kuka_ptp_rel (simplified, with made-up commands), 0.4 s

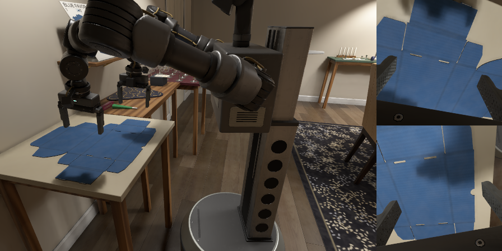R joints 119 10 -103 108 -71 18 108, 479 -48 924, 9 5 -99, -98 15 -8, 110. L joints 119 25 -116 92 -67 21 60, 591 196 924, 12 -10 -99, 98 -14 14, 110. Torso joints 590. Base. Camera 240 852 1242, 0 -90 -43, -100 0 1

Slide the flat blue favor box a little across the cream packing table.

R: PTP_REL {A1 0.09, A2 -0.05, A3 0.09, A4 0.01, A5 -0.04, A6 0.09, A7 0.08}
L: PTP_REL {A1 0.03, A2 0.03, A3 0.03, A4 0.10, A5 -0.01, A6 -0.03, A7 0.06}
SET_base({forward 3.8, left -0.1, turn_left -4.06})
